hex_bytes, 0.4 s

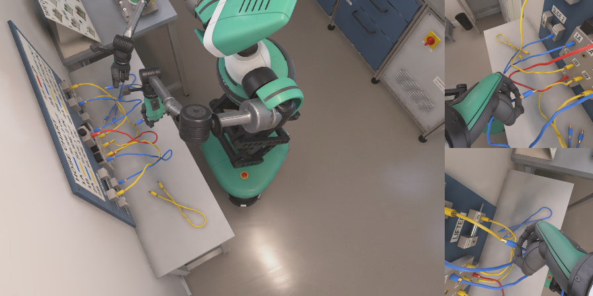R -469 1224 744, -15 67 -73, -37 64 67, 0, tips 18 37 106, 19 53 108, 7 44 63, -10 42 56, -22 41 51. L -339 1240 612, -49 87 8, -47 -34 82, 0, tips 17 -41 105, 19 -54 108, 6 -46 62, -10 -43 56, -22 -42 51. Base. Camera 2209, -2 93 36, 100 2 0

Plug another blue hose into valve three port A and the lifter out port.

7FB7FE808800800800FFF800800800800800800800800800800800800800800800BB37FDA30800800800FE7800800800800800800800800800800800800800800800800800800
